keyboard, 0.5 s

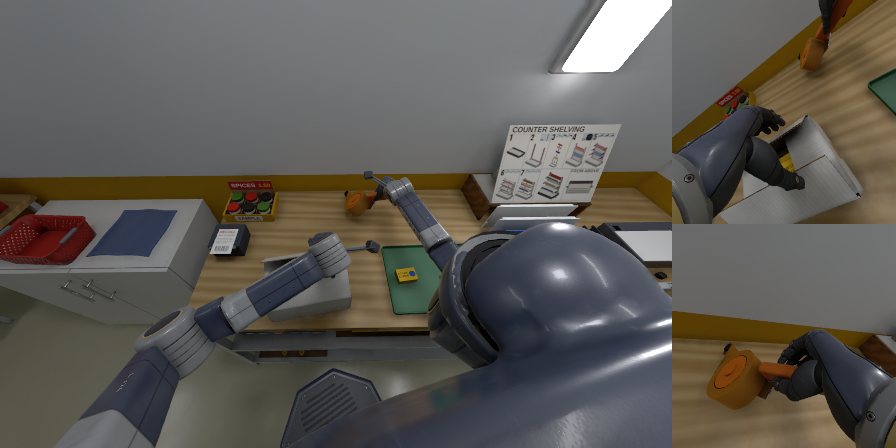R 162 621 654, -29 92 27, 41 -14 90, 18, tips 15 30 125, 20 64 125, 4 62 125, -13 59 121, -28 61 109. L -18 587 344, 0 100 0, 18 0 -98, 87, tips 15 4 124, 22 -98 125, 4 -98 125, -13 -99 122, -28 -99 105. Base. Head -29 51. Camera 781, 0 78 63, 100 0 0

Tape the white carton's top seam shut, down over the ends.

R> a6 r27 w7 i1 j1 x15
